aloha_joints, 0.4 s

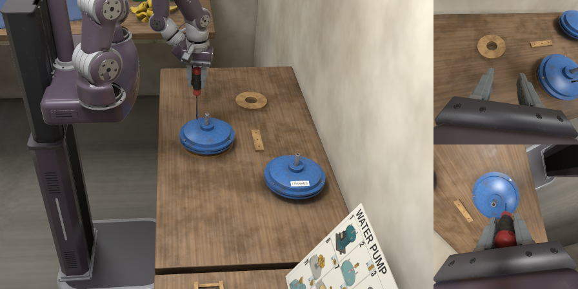R joints -37 12 34 102 0 33 -40, 336 16 238, -1 -1 -100, -97 23 1, 33. L joints 36 13 60 115 130 51 -9, 369 250 170, 68 -24 -69, -34 -94 0, 48. Torso joints 806. Base. Camera 261 -1403 1080, 8 79 -61, 100 -9 2
[0.629, 0.223, 1.045, 2.014, 2.268, 0.889, -0.158, 0.51, -0.638, 0.206, 0.589, 1.777, 0.000, 0.584, -0.705, 0.35, 0.806, 0.000, 0.000, 0.000]

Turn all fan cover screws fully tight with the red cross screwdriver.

[0.629, 0.224, 1.045, 2.013, 2.267, 0.889, -0.157, 0.51, -0.683, 0.353, 0.533, 1.610, 0.009, 0.654, 0.172, 0.25, 0.806, 0.000, 0.000, 0.000]
